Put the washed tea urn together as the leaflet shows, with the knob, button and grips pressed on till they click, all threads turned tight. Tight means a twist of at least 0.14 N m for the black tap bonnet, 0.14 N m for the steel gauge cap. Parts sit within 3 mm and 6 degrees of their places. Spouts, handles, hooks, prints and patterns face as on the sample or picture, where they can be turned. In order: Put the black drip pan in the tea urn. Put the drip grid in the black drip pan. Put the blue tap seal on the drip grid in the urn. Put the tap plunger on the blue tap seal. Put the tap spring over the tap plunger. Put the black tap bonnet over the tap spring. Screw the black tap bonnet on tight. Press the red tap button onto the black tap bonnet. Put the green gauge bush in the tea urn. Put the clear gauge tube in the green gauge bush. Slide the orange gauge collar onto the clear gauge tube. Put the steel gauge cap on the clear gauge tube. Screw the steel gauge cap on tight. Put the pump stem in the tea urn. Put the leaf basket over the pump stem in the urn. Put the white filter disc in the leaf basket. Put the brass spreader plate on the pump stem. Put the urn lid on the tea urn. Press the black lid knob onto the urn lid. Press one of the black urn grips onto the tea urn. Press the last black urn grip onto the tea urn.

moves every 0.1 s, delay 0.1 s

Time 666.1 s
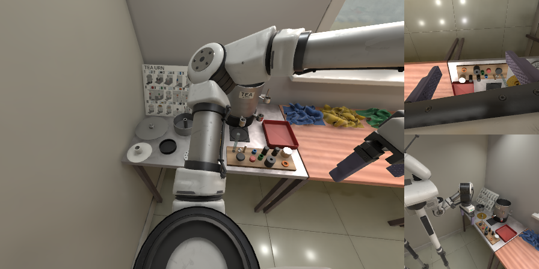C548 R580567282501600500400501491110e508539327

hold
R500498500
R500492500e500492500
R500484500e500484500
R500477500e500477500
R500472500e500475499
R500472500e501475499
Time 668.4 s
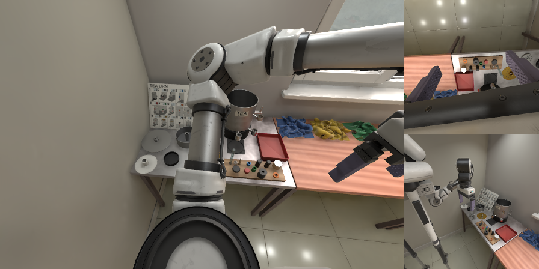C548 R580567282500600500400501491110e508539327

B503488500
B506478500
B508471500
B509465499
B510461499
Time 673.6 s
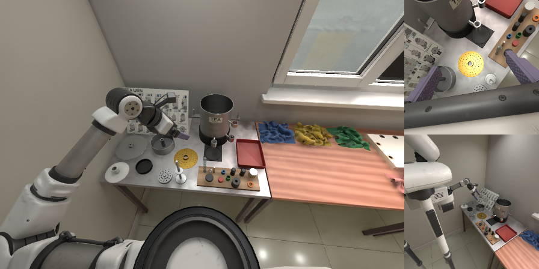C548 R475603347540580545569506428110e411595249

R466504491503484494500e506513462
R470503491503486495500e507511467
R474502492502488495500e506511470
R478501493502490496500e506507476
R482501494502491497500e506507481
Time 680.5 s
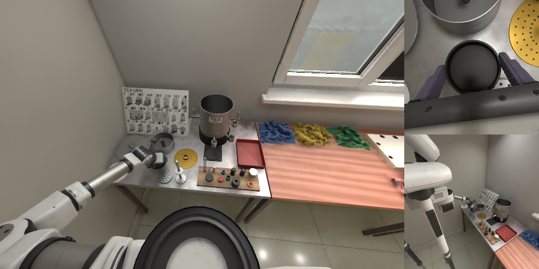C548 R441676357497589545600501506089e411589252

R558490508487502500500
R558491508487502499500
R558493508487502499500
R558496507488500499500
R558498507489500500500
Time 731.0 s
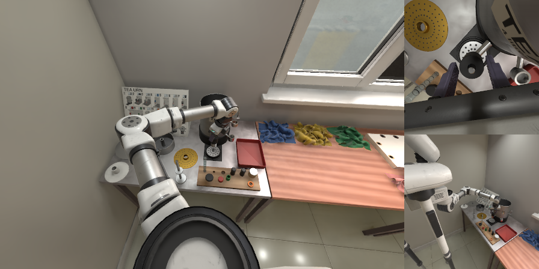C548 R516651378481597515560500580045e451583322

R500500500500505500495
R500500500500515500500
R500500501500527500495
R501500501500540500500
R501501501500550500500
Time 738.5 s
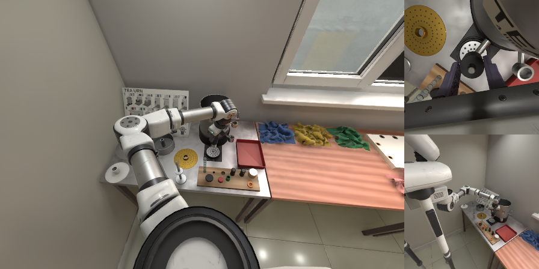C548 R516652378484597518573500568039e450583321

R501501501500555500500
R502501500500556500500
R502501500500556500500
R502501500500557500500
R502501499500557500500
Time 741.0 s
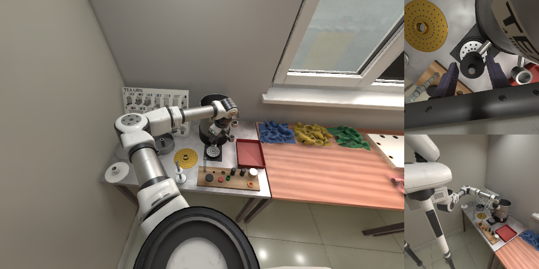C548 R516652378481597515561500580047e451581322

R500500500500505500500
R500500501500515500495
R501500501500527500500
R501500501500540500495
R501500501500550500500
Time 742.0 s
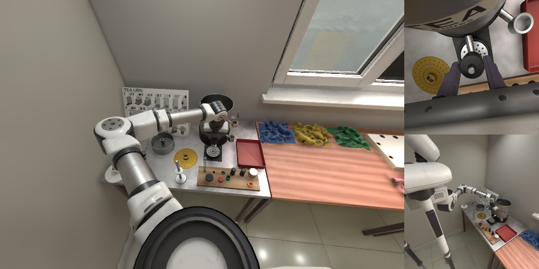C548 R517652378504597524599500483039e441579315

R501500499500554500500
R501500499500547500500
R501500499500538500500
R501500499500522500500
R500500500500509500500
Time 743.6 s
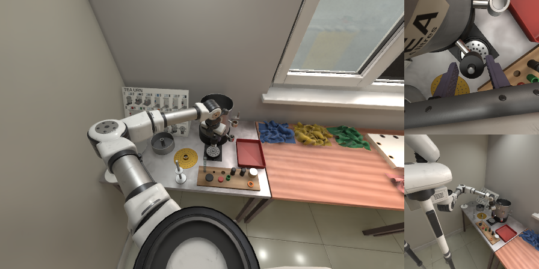C548 R517652378511597521588500453047e439579313

R498500500500443500500e513501512
R498500500500444500500
R499500500500444500500
R499500499500445500500
R499500499500452500500
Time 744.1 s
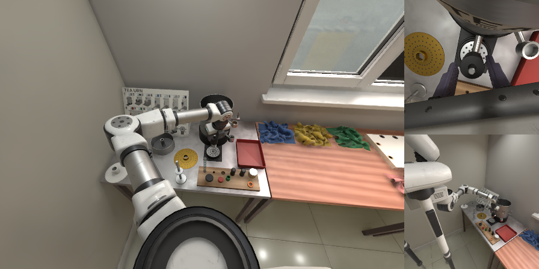C548 R516652378489597521589500546047e446580319

R499500499500462500495
R499500499500479501500
hold
R500500500500501500495
R500500500500505500500
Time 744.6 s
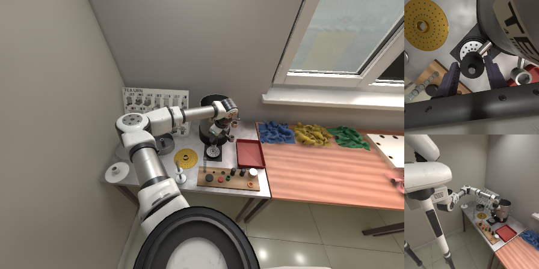C548 R516652378481597515560500580040e452581322

R500500500500515500495
R500501501500527500500
R501501501500540500500
R501501501500550500500
R502501501500555500500
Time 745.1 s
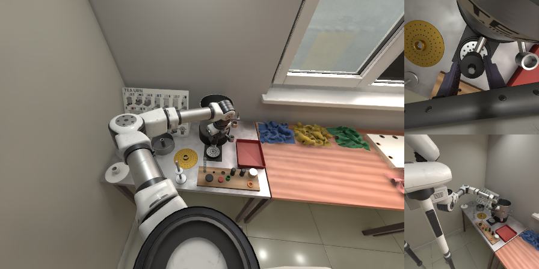C548 R516652378488597521588500548039e448580320

R502501500500556500500
R502501500500555500500
R502501500500556500500
R502501499500556500500
R501501499500555500500
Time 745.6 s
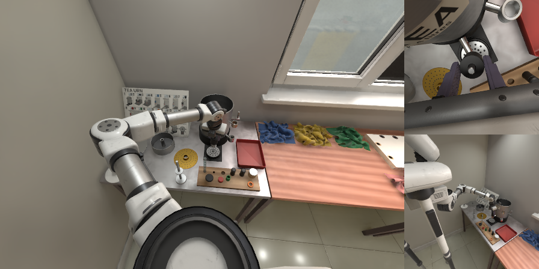C548 R517653378510597522590501455039e440579314

R501501499500547500500
R501501499500537500510
R501501499500521500508
R500501500500505500500
R500501500500487500500e499501499
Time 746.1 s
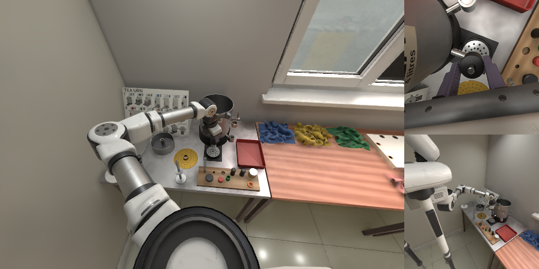C548 R517653378521597512547501412040e439581312

R499500501500473500500
R499499501500459500500
R499499501500450500500
R499500501500445500500e508498508
R498500501500444500500
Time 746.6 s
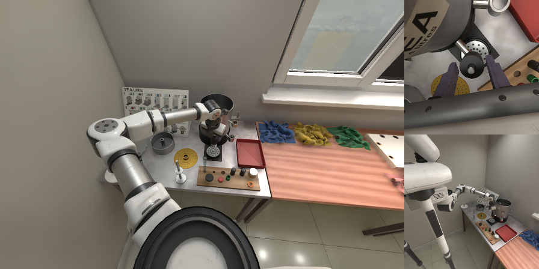C548 R517652378511597522589501454047e439578313

R498500501500443500500
R498500500500443500500
R498500500500444500500
R498500499500445500500
R499500499500452500500
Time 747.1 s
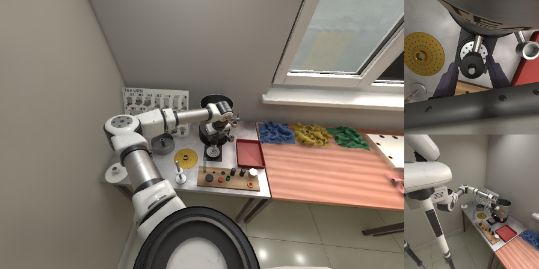C548 R516653378489597521589500547047e446580319

R500500499500462500495
R500500499500479500500
R499500500500493500500
hold
R500500500500501500495
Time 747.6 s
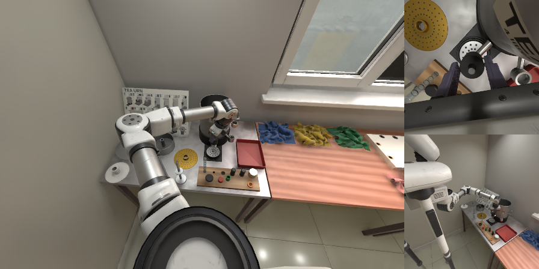C548 R516653378481597515560500580042e452582322

hold
R500500500500500500495
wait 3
R501500500500513500500
R501500500500528500500
R501500501500542500500
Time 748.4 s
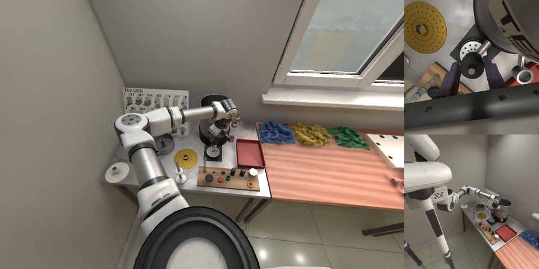C548 R516653378483597517569500573039e451581322

R501501501500550500500
R502501500500555500500
R502501500500556500500
R502501499500556500500
R502501499500556500500
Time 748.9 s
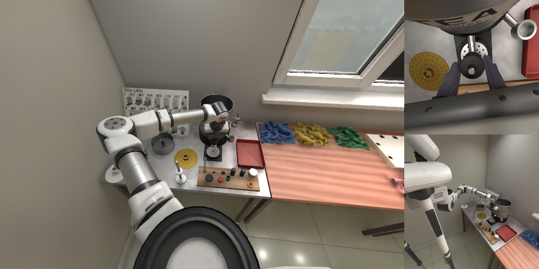C548 R517653378502597524600500493039e443579316

R502501499500557500500
R501501498500555501500
R501501498500548500500
R500501499500537500510
R500500499500521501508
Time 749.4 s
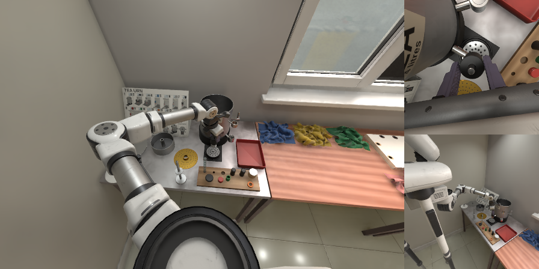C548 R517653378520597514557501418039e438580312

R500500500500505501500
R499500500500488501500
R499500500500473500500e499498500
R499500501500459500500
R499500501500450500500
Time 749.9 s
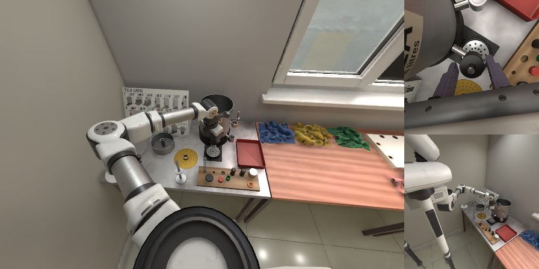C548 R517653378518597516567501425047e439579312

R499500501500445500500
R498500501500444500500
R498500501500444500500e514502512
R498500500500444500500
R499500499500443500500
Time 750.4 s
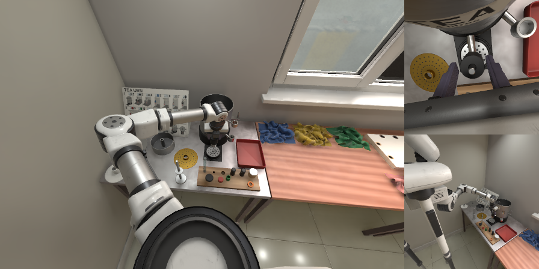C548 R516653378498597524600500509047e443578316

R498500499500445500500
R499500500500452500500
R499500499500463500495
R500500499500479500500
R499500500500493500500
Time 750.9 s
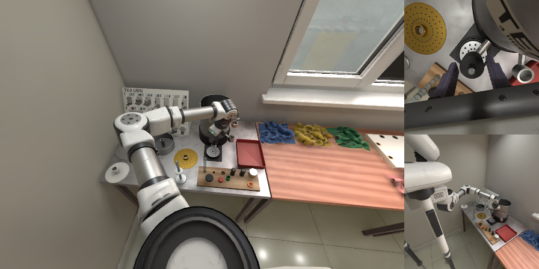C548 R516653378482597515563500578047e451580322

R500500500500501500495
R500500500500505500500
R500500500500515500495
R501500500500527500500
R501500501500540500495
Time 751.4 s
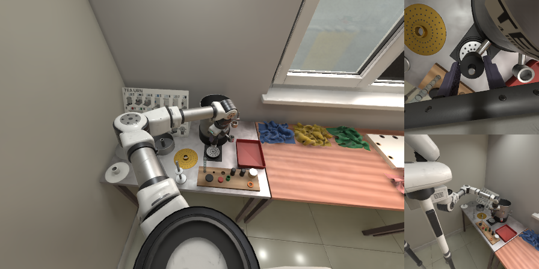C548 R516653378483597517571500571039e451580322

R501500501500550500500
R502500500500555500500
R502500500500555500500
R502500500500555500500
R502500499500556500500
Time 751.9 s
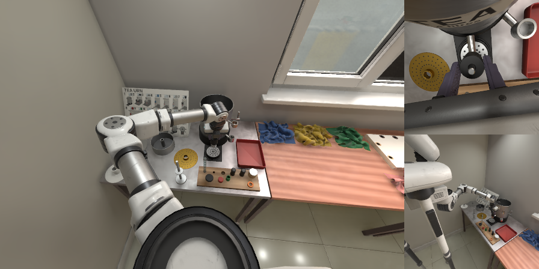C548 R517653378502597524600500492039e443578316

R502500499500556500500
R501500499500554500500
R501500499500547500500
R501500499500537500500
R500500499500522500500
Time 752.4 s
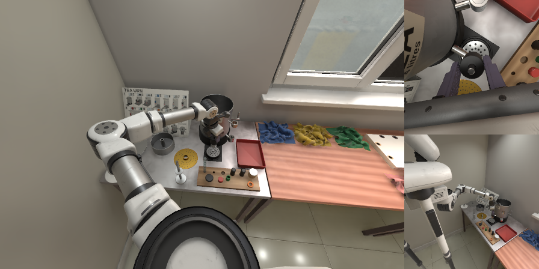C548 R517653378519597514557500418039e439580312

hold
R500500500500502500500
hold
hold
R500500500500499500510
R500500500500496500508
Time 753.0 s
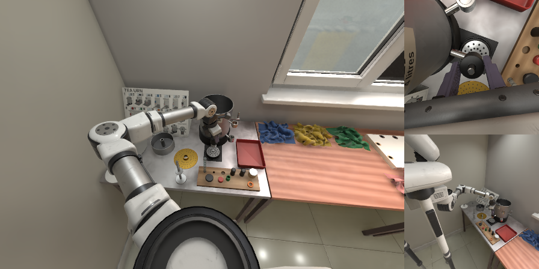C548 R517653378521597511546501411039e439581312

R499500500500485500500
R499500501500473500500
R499500501500459500500e502497502
R499500501500450500500
R499500501500445500500
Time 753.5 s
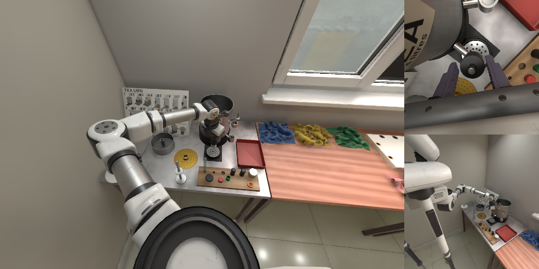C548 R517653378514597519579501438047e439579312

R498500501500444500500
R498500500500444500500
R498500499500444500500
R498500499500444500500
R499500499500445500500
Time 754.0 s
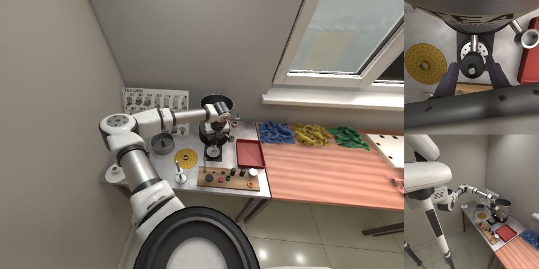C548 R516653378493597523596500528047e445578317

R499501500500452500500
R500500499500462500495
R499500499500479500500
hold
R500500500500501500495
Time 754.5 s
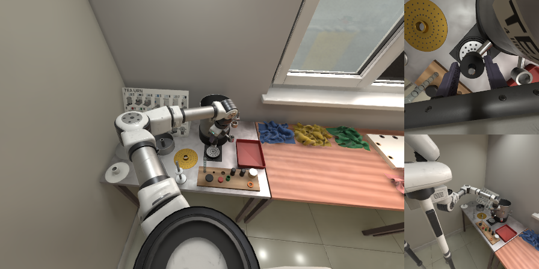C548 R516653378481597515561499580042e452580322

R500500501500505500500
R500500500500515500495
R501500501500527500500
R501500501500541500500
R501500501500550500500
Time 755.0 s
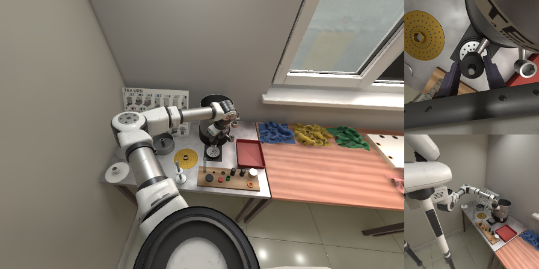C548 R516653378486597519579500562039e450579321

R502500500500554500500
R502500500500555500500
R502500500500556500500
R502500499500556500500
R502500499500556500500
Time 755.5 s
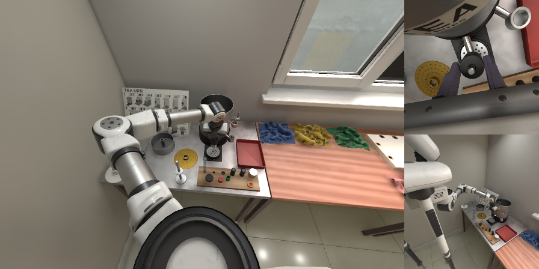C548 R517653378506597523596500473039e442578315

R501500499500554500500
R501500499500547500500
R501500499501537500510
R500500499501521500508
R500500500500505500500
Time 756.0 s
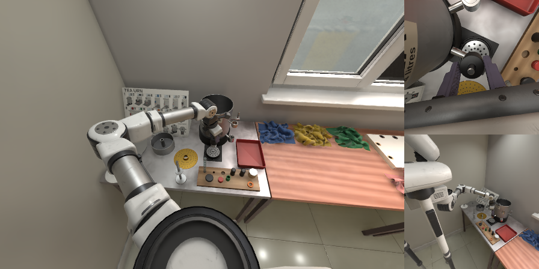C548 R517653378521597512549501413039e439580312

R500500500500487500500
R499500501500473501500e501497501
R499500501500459501500
R499500501500450500500
R499500501500445500500
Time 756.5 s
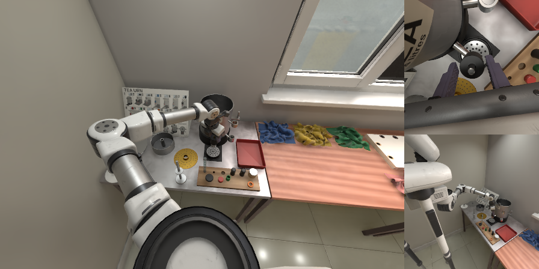C548 R517653378514597519579501438047e439579313

R498500501500444500500
R498500501500444500500
R498500500500444500500e516503513
R498500499500444500500
R499500499500445500500
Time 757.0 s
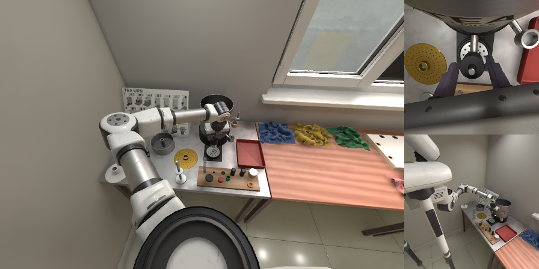C548 R516654378493597523596500528047e445578318

R499501499500452500500
R499500499500462500495
R499500499500479501500
hold
hold
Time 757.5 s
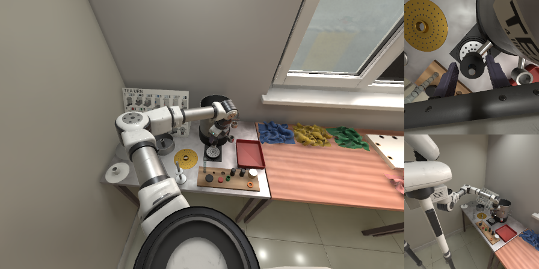C548 R516654378481597515561500580046e452580322

R500500500500501500495
hold
R500500500500501500495
hold
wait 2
R500500501500513500500
